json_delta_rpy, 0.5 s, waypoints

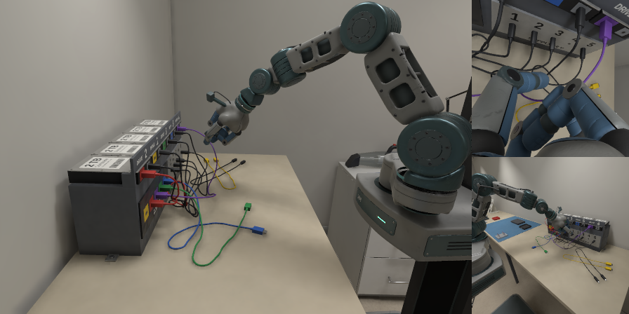R 571 -256 174, 57 -36 -74, -57 -82 -4, 12, tips 0 -16 157, -23 0 95, 0 16 157, 16 0 125. Base. Camera 574 665 434, -9 -94 -33, -100 8 3

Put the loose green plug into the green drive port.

{"arm": {"position": {"x": -40.9, "y": 101.1, "z": -56.5}, "rotation": {"roll": -0.2, "pitch": 1.6, "yaw": -35.0}, "thumb": {"thumb_x": 0.0, "thumb_y": 0.7, "thumb_z": 0.2}, "index": {"index_x": -0.9, "index_y": 0.0, "index_z": 2.6}, "middle": {"middle_x": 0.0, "middle_y": -0.7, "middle_z": 0.0}, "ring": {"ring_x": 3.8, "ring_y": 0.0, "ring_z": -5.2}}}
